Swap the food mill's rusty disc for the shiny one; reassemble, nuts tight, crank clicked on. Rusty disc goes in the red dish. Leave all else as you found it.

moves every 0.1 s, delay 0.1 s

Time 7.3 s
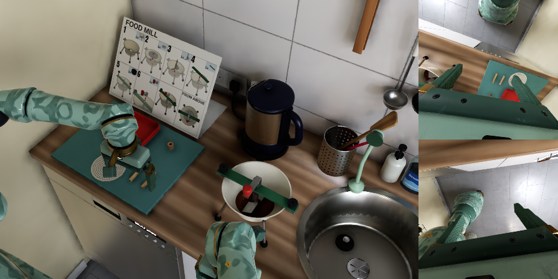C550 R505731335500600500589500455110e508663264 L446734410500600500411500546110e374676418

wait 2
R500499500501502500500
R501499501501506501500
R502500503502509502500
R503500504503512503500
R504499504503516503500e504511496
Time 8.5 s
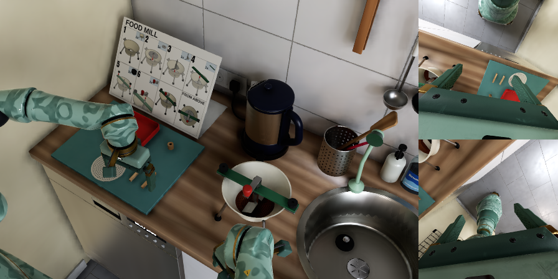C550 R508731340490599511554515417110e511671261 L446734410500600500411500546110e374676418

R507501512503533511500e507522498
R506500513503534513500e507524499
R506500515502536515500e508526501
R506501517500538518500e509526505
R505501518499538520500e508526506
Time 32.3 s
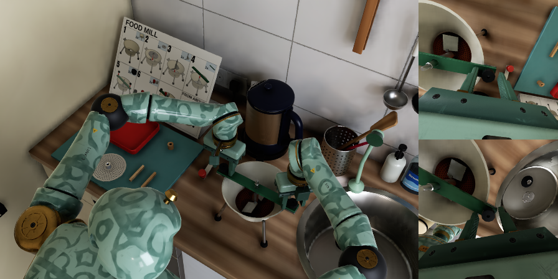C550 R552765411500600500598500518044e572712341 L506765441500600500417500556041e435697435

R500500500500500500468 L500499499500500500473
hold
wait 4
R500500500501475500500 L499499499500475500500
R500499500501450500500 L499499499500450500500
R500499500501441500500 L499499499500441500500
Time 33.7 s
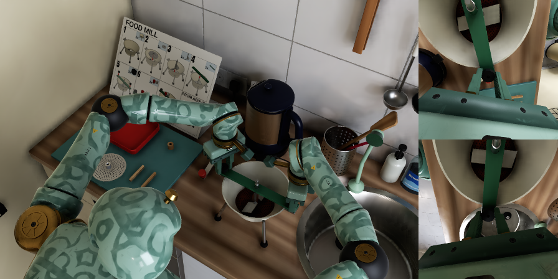C550 R552765411499600499513501599027e571707341 L506765441500600500421500439026e434699436

R499499500502440500500 L499499499501440500500
R499499500502440500500 L499499499501441500500
R499499500502440500500 L499499499501440500500
R499499500502440500500 L499499498501440500500
R499499499501441500500 L499499498501440500500
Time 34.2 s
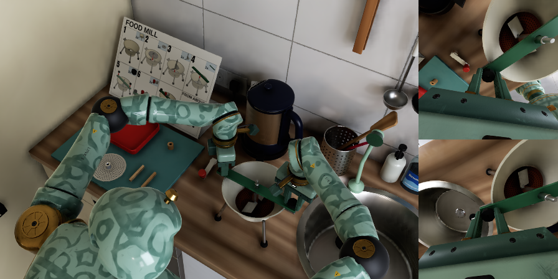C550 R552765411500600499416500555027e570703341 L506764441500600499521499402026e434701437

R500499499501441501500 L500499499501440500500
R500499499501440501500 L500499499501440501500
R500499499501440500500 L500499499501440501500
R500499499501441500500 L500499499501441501500
R500499500501440500500 L500500499501440501500
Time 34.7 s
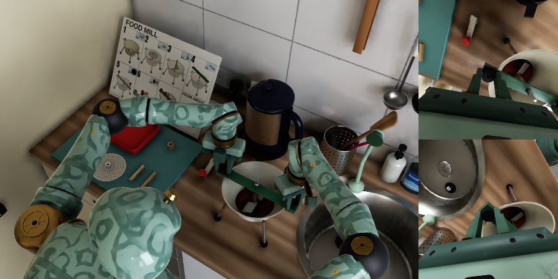C550 R552765411500600500414500449027e570700341 L506764441500600499597500476026e433703437

R500499500501440500500 L500500499501440501500
R500499500501440500500 L500500499500440501500
R500499500501441500500 L500500499500441500500
R500499500501441500500 L500500499500441500500
R500499500502440500500 L501500499500441500500
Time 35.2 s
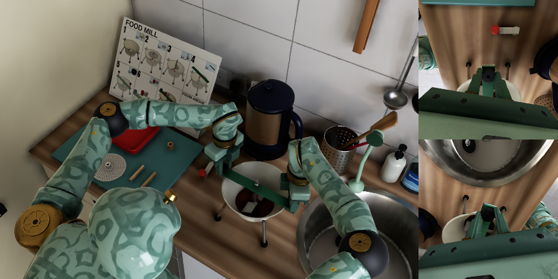C550 R552765411500600499508499400027e569698342 L506764441500600500564500577026e433706438

R500499500502444500500 L501500499500445500500
R500499500501465500500 L501500499500464500500
R500499500501488500510 L500500499500487500510
hold
hold
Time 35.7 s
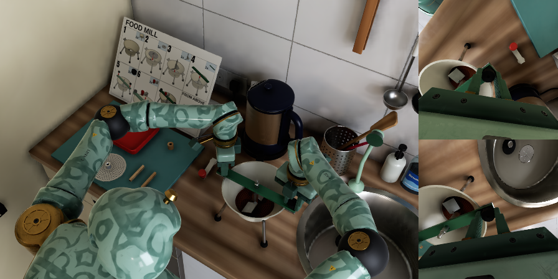C550 R552765411500600500575500434035e568697342 L506764441500600500493500600035e433709438

hold
R499499499500504501500 L500499500500505500500
R499499500500525501500 L500499500500525500500
R500500500499548500500 L500499499500547500500
R500500499499558500500 L499499499500558500500
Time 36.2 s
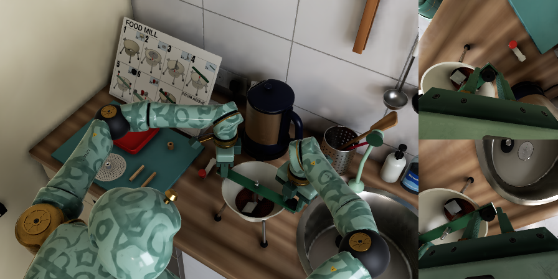C550 R552765411499600500564501423037e569697341 L506764441500600500508500600036e434709438

R500499499499560500500 L499499500500560500500
R500499499500560500500 L499500500500560500500
R499500500500560500500 L500499500499560500500
R499500499499560500500 L500499499499560500500
R500499500499559500500 L500499499500560500500
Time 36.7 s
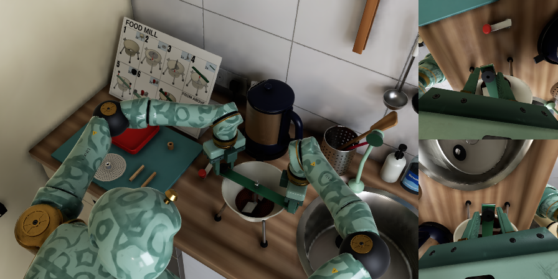C550 R552765411500600500460500408037e569699341 L506764441499600500593501537036e434705437

R500499500500560500500 L500499499500560500500
R500500499500559500500 L500499500500559500500
R500500499499560500500 L500499500499560500500
R500499500499560500500 L499499500499560500500
R499499500500559500500 L499499500499559499500
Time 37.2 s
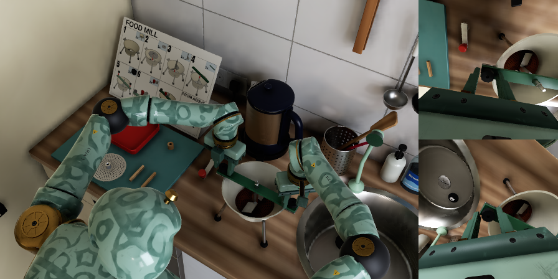C550 R552765411499600500400499496037e570701341 L506764441499600500574501432036e434701436

R499500499500559500500 L499500499499559500500
R500500499499559500500 L500499499500559500500
R500499499499560500500 L500499499500560500500
R500500499499559500500 L499499500499559500500
R499500499499559500500 L499499500499559500500
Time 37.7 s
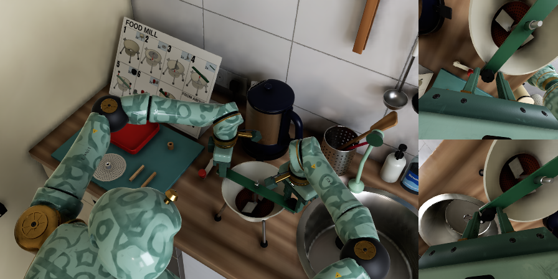C550 R552765411500600500453500588037e571704341 L506764441499600500471500404036e435699436

R499499500499559500500 L500499500500559500500
R499499500499560500500 L500500499500559500500
R500500499499560500500 L500499499499560500500
R500500499499559500500 L500499500499560500500
R499500499500559500500 L499499500499559500500
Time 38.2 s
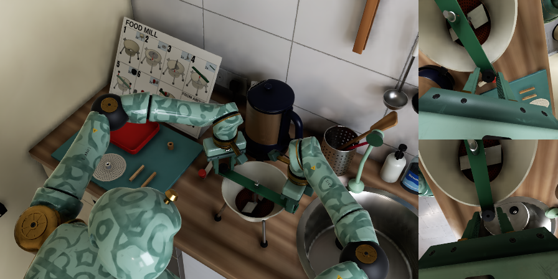C550 R552765411499600500559501581037e571708341 L506764441500600500401500484036e435697435

R500499500499556500463 L499500500500555500463
R500499500499535500500 L499500499500535500500
R499499500500512500500 L500499499500512500500
hold
R500499500500495499500 L500499499500496500500
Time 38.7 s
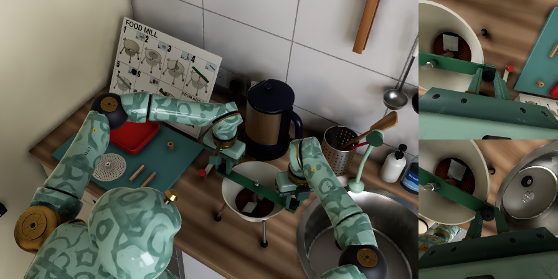C550 R552765411499600500598501518027e572711341 L506764441500600500417500556026e435696435

R500499500501475500500 L500499499500475500500
R500499500501453500500 L500499499500453500500
R499499500501442500500 L500499499500443500500
R499499500501440500500 L500499499501440500500
R499499500501441500500 L500499499501440500500
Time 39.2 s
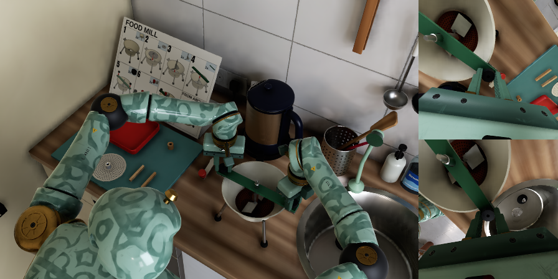C550 R552765411500600500572501570026e571709341 L506764441500600500400500501026e435697435

R499499500501440500500 L500499499500440500500
R499499500501440500500 L500499499500440500500
R499499499502440500500 L500499499500440500500
R499499499502440500500 L500499499501440500500
R499499499501440500500 L500499499501440500500
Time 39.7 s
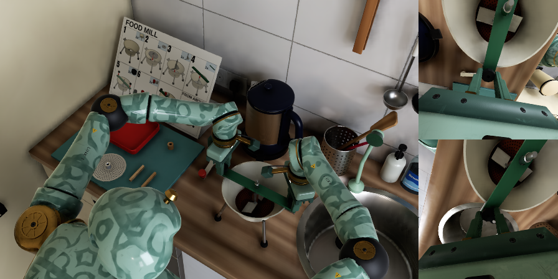C550 R552765411500600499469500595026e571705341 L506764441500600500455500411026e434698436

R499499499501440500500 L500499499501440500500
R499499499501441500500 L500499500501441499500
R499499499501441501500 L500499500501440500500
R499499499501440501500 L500499500501440500500
R499499499501440500500 L500499499501441500500
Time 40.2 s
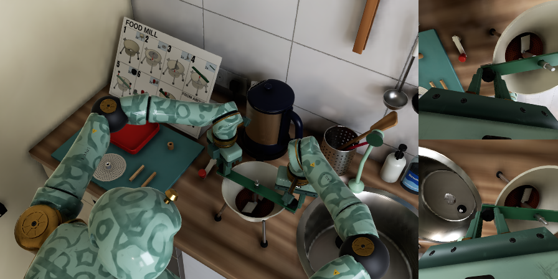C550 R552765411500600500401500514026e570701341 L506764441500600499561500421026e434700436

R500499499501440500500 L500499499501440500500
R500499499501440500500 L500499499501440500500
R500499499501440500500 L500499499501440500500
R500499499501440500500 L500499499501440500500
R500499499501440500500 L500499499501440500500
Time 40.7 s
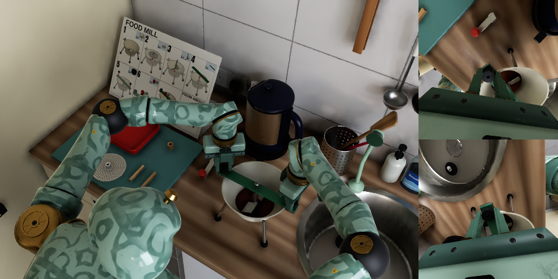C550 R552765411500600500445500417026e569699341 L506764441500600500598500520025e434703437

R500499500501440500500 L500499499500440500500
R500499500501440499500 L500499499500440500500
R500499500501441499500 L501500499500441500500
R500499500501445500500 L501500499500445500500
R500499500501465500500 L501500499500465500500
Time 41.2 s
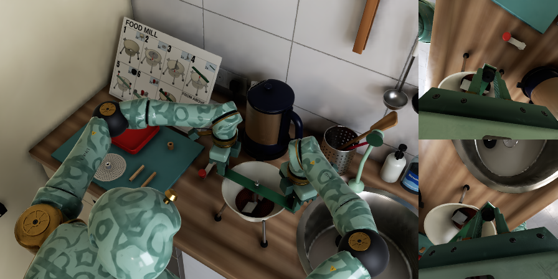C550 R552765411500600499550500414026e568697342 L506764441500600500525500597025e433706438

R500499500501487500500 L501500499500487500500
hold
hold
R500499500501500500511 L501500499500500500512
hold
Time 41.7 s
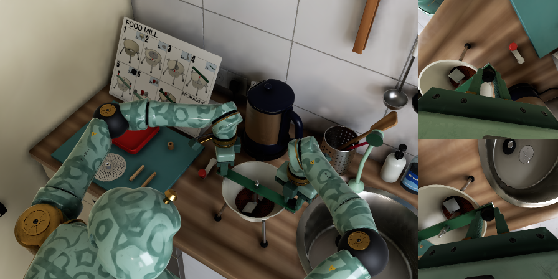C550 R552765411500600499575499433026e568697342 L506764441500600500493500600025e433707438

hold
hold
R499499500500504501500 L499499500500505500500
R499499500500525501500 L499499500500525500500
R500500499499547500500 L499499500500547500500
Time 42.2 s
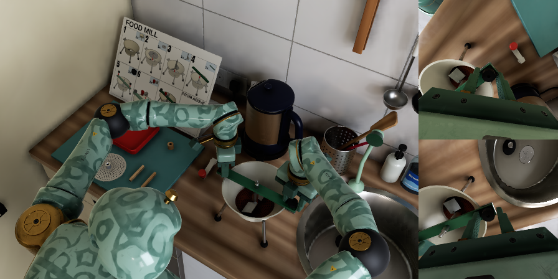C550 R552764411500600500573500432037e568697341 L506764441500600500496500600037e434707438

R500500499499558500500 L499500499500558500500
R499500499499560500500 L500499499500560500500
R499500499500560500500 L500499500500560500500
R500499500500559500500 L500499500499559500500
R500499500499560500500 L499499500499560500500
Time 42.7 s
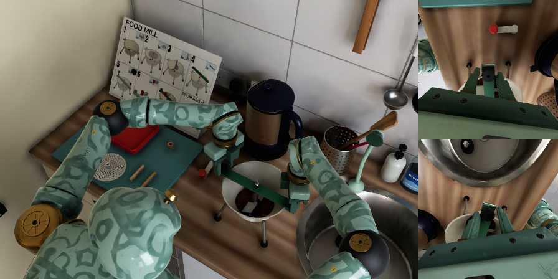C550 R552765411500600500481500402037e569698341 L506764441500600500582500557037e434704437

R500500499499560500500 L500499499500560500500
R499500499500559500500 L500500499500560500500
R499499499500560500500 L500499499500560500500
R500499499499560500500 L500499500500560500500
R500500500499560500500 L499499500500560500500
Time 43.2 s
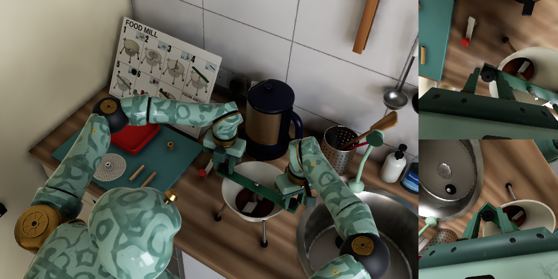C550 R552765411500600500403500474037e570700341 L506764441500600500587500451037e434701436

R500500500500560500500 L499500500499560500500
R500499499500559500500 L500499500499559500500
R500500499499559500500 L500499499499559500500
R499500500499560500500 L499500499500559500500
R499499500499560500500 L499500500500560500500
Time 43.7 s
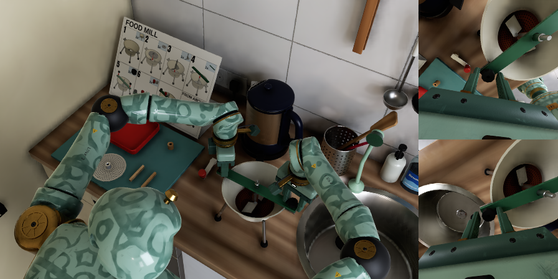C550 R552765411500600500434500575037e571703341 L506764441499600500494500400037e435699436

R500499499499559500500 L500499500499560500500
R500500499499560500500 L500499499499560500500
R499500499499560500500 L500499499499559500500
R499500499499560500500 L499499500500559500500
R499499500500559500500 L500500500500560500500
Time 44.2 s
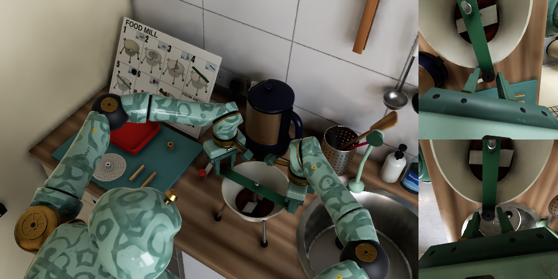C550 R552765411499600500539501592037e571707341 L506764441499600500408499462037e435697435

R500500499499560500500 L500500499499561500500
R500500499499555500463 L500499499499555500463
R500500500500535500500 L499499500500535500500
R499500500500512500500
R500500499500502500500
